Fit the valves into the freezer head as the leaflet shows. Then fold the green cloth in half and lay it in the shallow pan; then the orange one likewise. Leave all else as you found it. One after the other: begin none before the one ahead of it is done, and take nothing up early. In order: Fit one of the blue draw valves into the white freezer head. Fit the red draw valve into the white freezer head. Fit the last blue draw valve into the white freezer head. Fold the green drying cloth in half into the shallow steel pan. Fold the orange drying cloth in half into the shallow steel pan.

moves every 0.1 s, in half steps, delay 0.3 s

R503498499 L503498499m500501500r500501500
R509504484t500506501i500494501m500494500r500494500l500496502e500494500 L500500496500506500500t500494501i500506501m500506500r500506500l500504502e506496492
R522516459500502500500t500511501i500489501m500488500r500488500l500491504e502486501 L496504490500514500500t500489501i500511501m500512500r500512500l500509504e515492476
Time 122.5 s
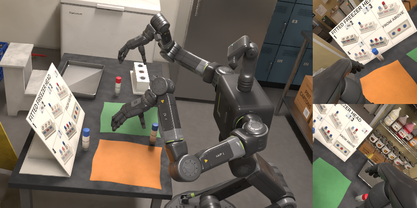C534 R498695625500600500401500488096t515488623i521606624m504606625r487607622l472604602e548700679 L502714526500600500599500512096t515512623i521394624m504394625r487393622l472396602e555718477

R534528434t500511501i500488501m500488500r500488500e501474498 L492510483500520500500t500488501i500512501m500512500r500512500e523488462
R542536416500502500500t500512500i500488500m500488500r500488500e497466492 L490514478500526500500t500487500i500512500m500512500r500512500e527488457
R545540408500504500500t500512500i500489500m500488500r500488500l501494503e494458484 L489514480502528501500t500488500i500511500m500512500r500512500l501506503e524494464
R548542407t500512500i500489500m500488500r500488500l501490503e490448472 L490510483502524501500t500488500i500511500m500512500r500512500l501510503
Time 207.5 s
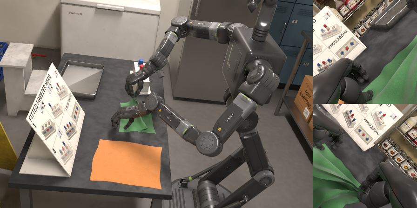C534 R502742625493600497406492467001t515530624i520545624m504547625r488547622l472549610e557675706 L493756578481598503596519482026t516474624i521433625m504434625r487433622l473431609e584721518

L589472520498500488500
L599486522497500486500
L599498522497500486500
L581500519498500488500e519512497
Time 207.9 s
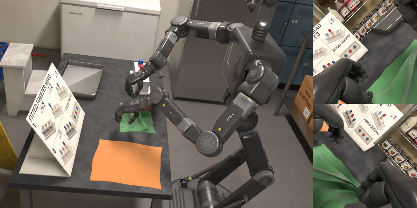C534 R502742625493600497406492467001t515530624i520545624m504547625r488547622l472549610e557675707 L500747580483598503597517482033t514477624i521429625m504429625r487428622l473427609e584720516

L550502510
hold
hold
hold
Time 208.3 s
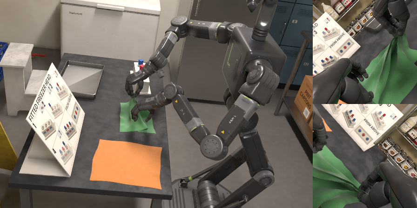C534 R502742625493600497406492467001t515530624i520545624m504547625r488547622l472549610e557675707 L518745584491600502598509482034t515477625i521429625m504429625r487428622l473427609e589722515

L502498501
hold
hold
hold
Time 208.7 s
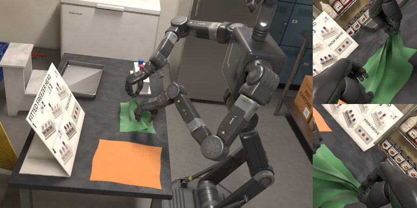C534 R502742625493600497406492467001t515530624i520545624m504547625r488547622l472549610e557675706 L520746584492600502598508481034t515477625i521429625m504429625r487428622l473427609e589723515

L504498500
hold
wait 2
R503494499500496500500 L497500503499494497500t500505500i500495500m500495500r500495500l500495500
R503490499500490500500 L491504505498488495500t500509500i500491500m500491500r500491500l500491500
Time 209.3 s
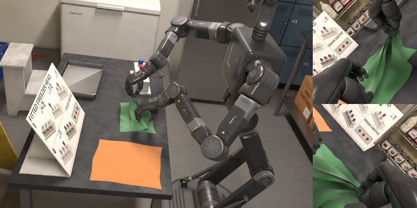C534 R502742625493600497406492467001t515530624i520545624m504547625r488547622l472549610e557675707 L521746584492600502598508481034t515477625i521429625m504429625r487428622l473427609e590723515

R501488498500488500500 L491506507499486493500t500509500
R501490498499488502500 L491508507499486493500l500495500
R503490499500488500500 L491508505499486493500
R503490499500488500500 L491508505499486493500
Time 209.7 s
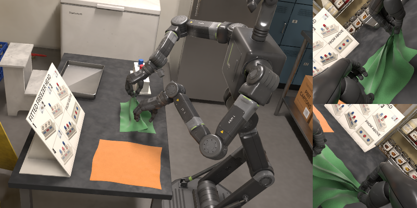C534 R502742625493600497408492463001t515530624i520545624m504547625r488547622l472549610e557674707 L520747585495600501599505486046t515483625i521422625m504422626r487422622l472420609e588723517

L490508504500484494500
R503496499 L490510504500486494500
L494516504500490496500
L498524499
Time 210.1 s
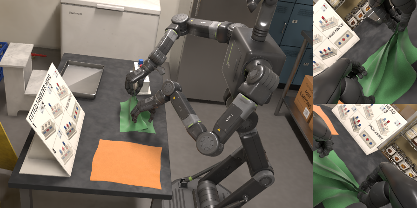C534 R502740625493600496411492455001t515530624i520545624m504547625r488547622l472549610e557672708 L518749586500600500600500496052t515487625i521420625m504420625r487419622l472417609e586724522

L503526499
L503522499
L503514499
L503512499
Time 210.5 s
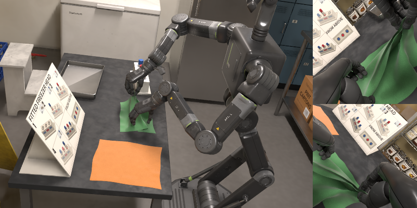C534 R502740625493600496411492455001t515530624i520545624m504547625r488547622l472549610e557672708 L516753587503600500600497502052t515487625i521420625m504420625r487419622l472417609e585725526

hold
hold
hold
hold
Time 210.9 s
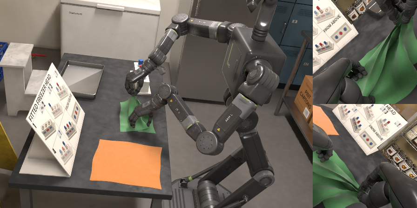C534 R502740625493600496411492455001t515530624i520545624m504547625r488547622l472549610e557672708 L517756587503600500600497502052t515487625i521420625m504420625r487419622l472417609e587726526

hold
L501498498
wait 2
L498496499t500493500i500506500m500506500r500506500l500506500
L494496498501500498500t500487500i500511500m500512500r500511500l500512500
L494496500500500496500t500487500i500512500m500512500r500512500l500512500
R503498499 L494498500500500496500t500488500i500512500m500513500r500512500l500512500
L494498500500500496500t500495498i500503499m500502499r500506500l500506500
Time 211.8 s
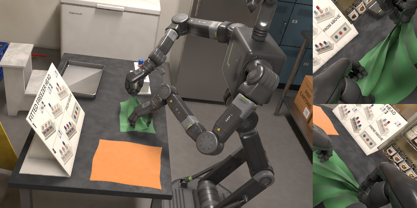C534 R502740625493600496411492455001t515530624i520545624m504547625r488547622l472549610e557672708 L516756587503600500600497502046t515484625i521423625m504423626r487422622l472420609e587726526

L494498498500500496500t502480494i499510497m500506498r500506500l500506500
L494496498500500496500t503469487i499516494m501509496r500505500l500505500
L494498498502500496500t504469487i499517495m501511497
L494498500502500496500t502481491r500503500
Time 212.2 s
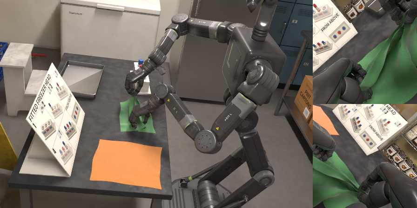C534 R502740625493600496411492455001t515530624i520545624m504547625r488547622l472549610e557672708 L514756587506600500600494502021t515470624i521435625m504435625r487435622l472433609e585725527

L494498500500500496500t502483492r500503500l500502500
L494498500500500496500t502486494i500511497m500505499r500503500l500503500
L494498498500500496500t501491496i500509498m500504499r500503500
L496498498500500496500t500495499i500507499m500503500r500503500l501503500
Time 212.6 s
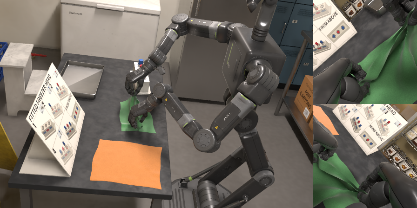C534 R502740625493600496411492455001t515530624i520545624m504547625r488547622l472549610e557672708 L513756587509600500600491502000t516455620i520440623m505441623r487440622l472438609e583725528

L498496499t500499500i500505499
L500498500501500498500t499501501i500503500m500502500r500502500l500502500
Lt499502501r500502500l500502500
Lt499503501i500501500m499501500
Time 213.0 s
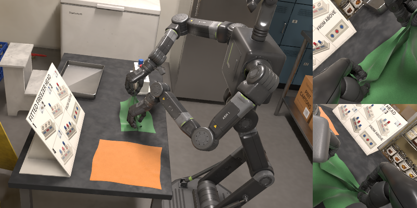C534 R502740625493600496411492455001t515530624i520545624m504547625r488547622l472549610e557672708 L512756586512599500599488502000t517456621i521441624m505441624r487443622l472441609e582724529

Lt499503501
Lt499503501l500501500
Li500499500
Lt500502501r500501500
Lt500504501i500498501m500498501r500495500l500495500
Lt500497501i500503501m500504501r500506500l500505500
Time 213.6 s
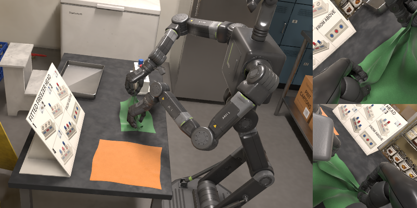C534 R502740625493600496411492455001t515530624i520545624m504547625r488547622l472549610e557672708 L512756587513599500599487502004t515462623i521443625m504443625r487446622l472444609e581723529

Lr500506500l500505500
Lt500495500i500506500m500505500
Lt500494500i500507500m500506500r500504499l501504500
Lt500493499i500507499m500506499
Lt500494499i500508498m501507499
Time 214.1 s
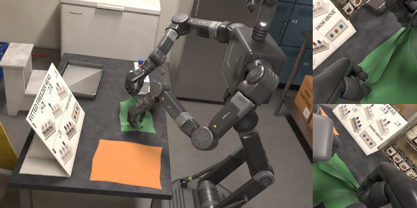C534 R502740625493600496411492455001t515530624i520545624m504547625r488547622l472549610e557672708 L512756587513599500599487502002t515462625i521443626m504445626r487449622l472447610e581723529

Lt500492497i499506498m501504498
Lt501488496i499508497m501505497
hold
hold
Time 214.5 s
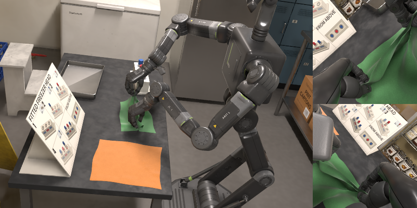C534 R502740625493600496411492455001t515530624i520545624m504547625r488547622l472549610e557672708 L512756587513599500599487502000t515463626i522446627m504448627r487453622l473451610e581723529

hold
L503490499500504504500
L503480497501508509500
L503476497502510512500
L502474496502512512500
L500472494500512511500
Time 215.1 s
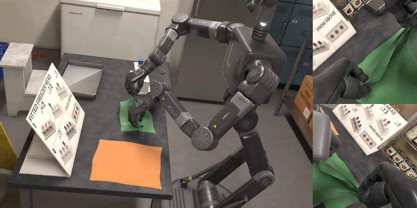C534 R502740625493600496411492455001t515530624i520545624m504547625r488547622l472549610e557672708 L512755587511599500599489500000t515462626i521446626m504448627r487453622l473451610e581723529

L498466490501516509500e496484472
L496464490501518509500e494482469
L493462486502518510500
L495462487503518508500
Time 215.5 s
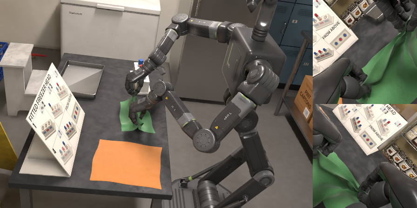C534 R503740625493600496411492455001t515530624i520545624m504547625r488547622l472549610e557672708 L511750586503600499600497492000t515462626i521446626m504448627r487453622l473451610e582723525

R503496499 L495464487501518507500
R503496499 L498476490
L500488496501504503500
hold
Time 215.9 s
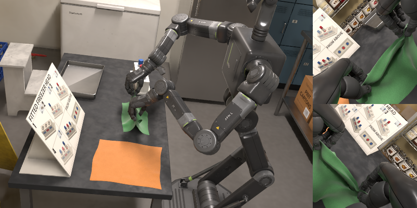C534 R502740625493600496411492455001t515530624i520545624m504547625r488547622l472549610e557672708 L510743584498600501598502479000t515462626i521446626m504448627r487453622l473451610e581720519

hold
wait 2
R503472499 L502474501
R503444499 L502446501
R503416499 L500416500
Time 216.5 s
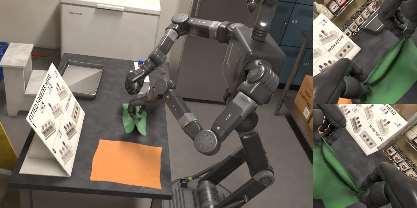C534 R503740625493600496411492455001t515530624i520545624m504547625r488547622l472549610e557672708 L509741583496600501597504476000t515462626i521446626m504448627r487453622l473451610e581718517

R504408500 L503408499500502500500
R513404495502508494500 L498402495499508497500
R523418492506516492500 L496412494498514495500
R529442488507518490500 L491434490498518495500
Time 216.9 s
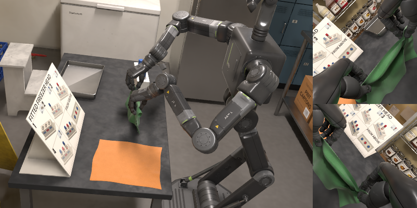C534 R503731625493600496411492455001t515530624i520545624m504547625r488547622l472549610e558668709 L509732583496600501597504476000t515462626i521446626m504448627r487453622l473451610e578716517

R526468489506516492500 L491464490498518495500
R517486492502510494500 L497486492
R508494497 L500494496501504498500
hold
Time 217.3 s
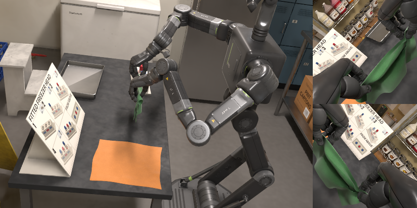C534 R506715624497600499407497463001t515530624i520545624m504547625r488547622l472549610e556659708 L508715582498600500595502468000t515462626i521446626m504448627r487453622l473451610e570708518

L502498501
hold
hold
hold
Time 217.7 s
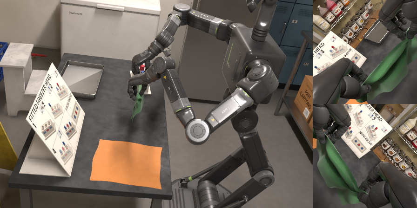C534 R508714623500600500406500467001t515530624i520545624m504547625r488547622l472549610e555658707 L507714581500600500593500464000t515462626i521446626m504448627r487453622l473451610e569707517

hold
hold
hold
hold
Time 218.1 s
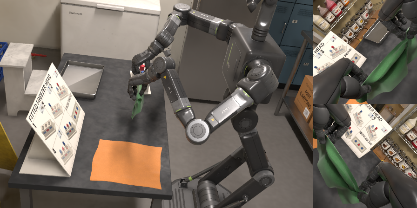C534 R508714623500600500406500467001t515530624i520545624m504547625r488547622l472549610e555658707 L507714581500600500593500464000t515462626i521446626m504448627r487453622l473451610e569707517

B501499500
B504494500
B510485500
B516474500
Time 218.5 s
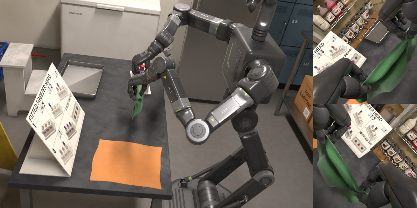C534 R508714623500600500406500467001t515530624i520545624m504547625r488547622l472549610e555658707 L507714581500600500593500464000t515462626i521446626m504448627r487453622l473451610e569707517

B522465500
B527457499
B532450499
B535445500
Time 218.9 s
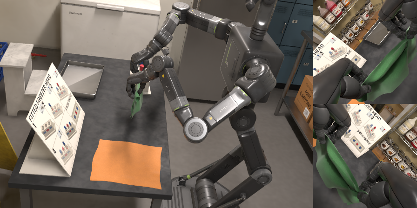C534 R505713627499600501406499467001t515530624i520545624m504547625r488547622l472549610e551658713 L504714585500600501593501464000t515462626i521446626m504448627r487453622l473451610e565707523

B536443500
B537441500
B537441499
B536444499
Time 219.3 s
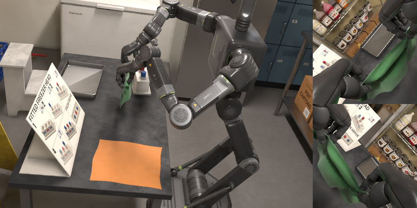C534 R491714648500600500406500467001t515530624i520545624m504547625r488547622l472549610e539658732 L490714606500600500593500464000t515462626i521446626m504448627r487453622l473451610e552707542

B533448499
B528455500
B524462500
B518471500
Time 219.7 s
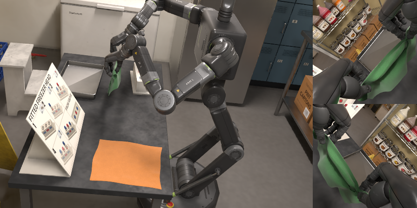C534 R475714672500600500406500467001t515530624i520545624m504547625r488547622l472549610e523658755 L474714630500600500593500464000t515462626i521446626m504448627r487453622l473451610e536707566

B512481500
B506491500
hold
hold
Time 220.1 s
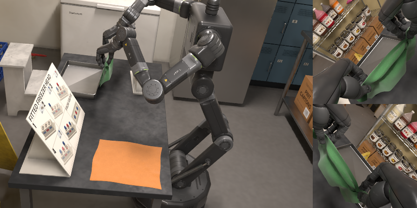C534 R464714688500600500406500467001t515530624i520545624m504547625r488547622l472549610e512657771 L463714646500600500593500463000t515462626i521446626m504448627r487453622l473451610e525707581

hold
hold
hold
hold
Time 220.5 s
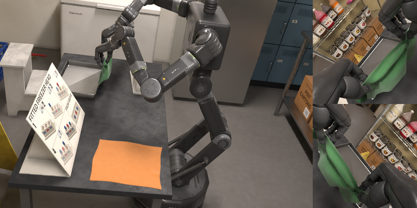C534 R463713689499600500406499467001t515530624i520545624m504547625r488547622l472549610e510657773 L462714647500600500593500464000t515462626i521446626m504448627r487453622l473451610e524707583

hold
hold
hold
hold
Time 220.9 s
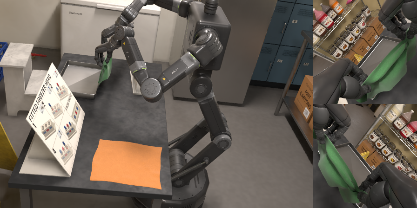C534 R463714690500600500405500467001t515530624i520545624m504547625r488547622l472549610e510658773 L462714648500600500593500463000t515462626i521446626m504448627r487453622l473451610e523707584

hold
hold
hold
hold
